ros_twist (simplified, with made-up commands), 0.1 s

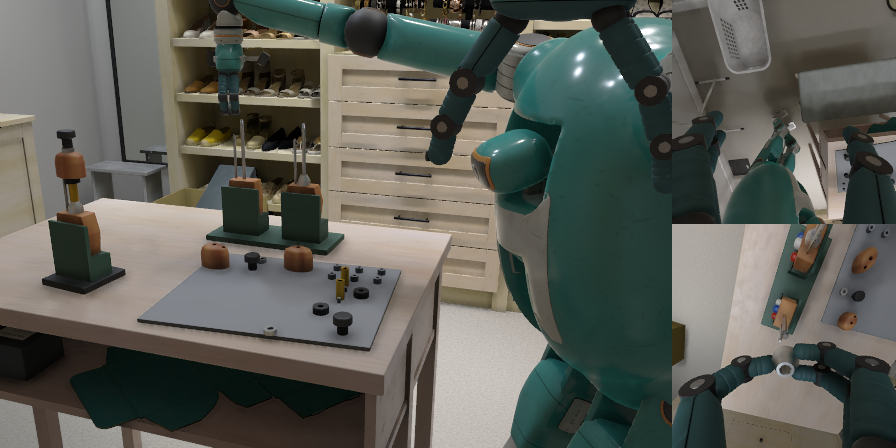R 565 -528 274, 0 0 -100, 5 100 0, 15, tips 0 -17 129, 12 16 131, -12 14 130. L 301 437 381, -1 0 -100, 82 -58 -1, 126, tips 0 75 145, 12 -74 147, -12 -74 147. Base. Camera 485 837 466, -10 -95 -31, -99 10 0

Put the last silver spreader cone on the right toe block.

right_twist: {linear: {x: -0.042, y: 0.003, z: -0.011}, angular: {x: 0.00, y: 0.00, z: 0.00}}
right_gripper: {position: 0.001}
right_thumb: {thumb_x: 0.000, thumb_y: 0.000, thumb_z: 0.000}
right_index: {index_x: 0.000, index_y: 0.000, index_z: 0.000}
right_middle: {middle_x: 0.000, middle_y: 0.000, middle_z: 0.000}
left_twist: {linear: {x: 0.000, y: 0.000, z: 0.000}, angular: {x: 0.00, y: 0.00, z: 0.00}}
left_gripper: {position: 0.126}
left_thumb: {thumb_x: 0.000, thumb_y: 0.000, thumb_z: 0.000}
left_index: {index_x: 0.000, index_y: 0.000, index_z: 0.000}
left_middle: {middle_x: 0.000, middle_y: 0.000, middle_z: 0.000}
cmd_vel: {linear: {x: 0.000, y: 0.000}, angular: {z: 0.00}}
